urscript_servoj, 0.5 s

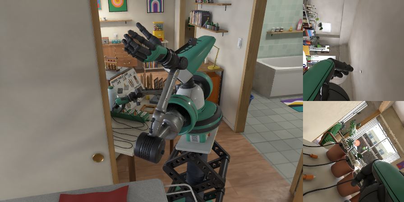R joints 54 48 -53 97 55 -32 -9, 631 -135 122, 48 10 -87, 59 70 40, 17, tips 15 25 124, 15 70 125, 6 43 74, -10 40 66, -21 39 60. L joints 45 89 59 132 26 -101 139, 107 465 801, 66 25 71, 24 -96 11, 96, tips 15 12 123, 21 -106 124, 4 -106 125, -13 -107 122, -28 -104 102. Torso joints 239. Base. Camera -237 1106 891, 38 -82 -42, -91 -41 -3
servoj([0.9382, 0.8402, -0.9309, 1.6966, 0.9558, -0.5534, -0.1541]) # right
rq_move(210) # right
set_thumb([0.015, 0.025, 0.124]) # right
set_index([0.015, 0.070, 0.125]) # right
set_middle([0.006, 0.043, 0.074]) # right
set_ring([-0.010, 0.040, 0.066]) # right
set_little([-0.021, 0.039, 0.060]) # right
servoj([0.7935, 1.5544, 1.0280, 2.3122, 0.4594, -1.7570, 2.4191]) # left
rq_move(0) # left
set_thumb([0.015, 0.012, 0.123]) # left
set_index([0.021, -0.106, 0.124]) # left
set_middle([0.004, -0.106, 0.125]) # left
set_ring([-0.013, -0.107, 0.122]) # left
set_little([-0.028, -0.104, 0.102]) # left
set_torso([0.239])
set_base([0.000, 0.000, 0.0000])

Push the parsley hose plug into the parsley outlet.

servoj([1.0003, 0.7662, -1.0569, 1.6879, 0.8791, -0.5086, -0.4250]) # right
set_middle([0.006, 0.044, 0.073]) # right
set_ring([-0.010, 0.041, 0.066]) # right
set_little([-0.021, 0.039, 0.059]) # right
servoj([0.7934, 1.5535, 1.0279, 2.3125, 0.4590, -1.7563, 2.4186]) # left
set_base([0.000, 0.000, 0.0002])
